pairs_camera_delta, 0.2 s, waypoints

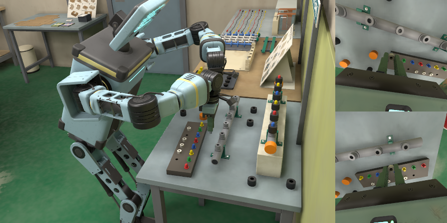R 176 62 1312, 7 87 50, -28 49 -82, 17. L 222 -45 1490, 8 86 50, -28 50 -82, 17. Base. Camera 855, -8 -87 -49

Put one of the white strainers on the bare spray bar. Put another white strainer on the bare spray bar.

R: position x=+36 y=-8 z=+10 rotation rx=+0.0 ry=+0.2 rz=-0.3 grip=-4 | L: position x=+43 y=-18 z=+20 rotation rx=+0.1 ry=+0.1 rz=-0.2 grip=-5
